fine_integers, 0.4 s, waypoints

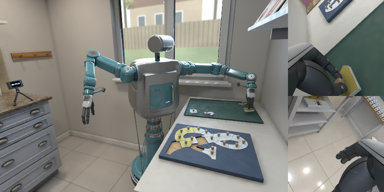R 198 -540 122, -5 0 -100, 88 -47 -5, 96, tips 15 -12 123, 21 106 124, 4 106 125. L 452 566 60, -1 0 -100, -71 70 0, 1, tips 15 -35 124, 16 -59 126, 6 -44 67. Base. Camera 1211 -623 527, -88 39 -28, 42 91 -4
19819,-53965,12219,-26705,-15993,653,9600,1502,-1203,12307,2122,10564,12425,404,10633,12533,45203,56576,6002,12053,-28960,-53,148,1521,-3497,12440,1580,-5903,12555,646,-4387,6707,0,0,0

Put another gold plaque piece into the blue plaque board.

19812,-53972,12215,-26704,-15993,650,9600,1500,-1198,12309,2123,10560,12426,403,10630,12534,46896,50279,8345,14863,-27617,-56,0,1608,-4226,12248,1688,-5276,12311,644,-4381,6505,7,-17,1
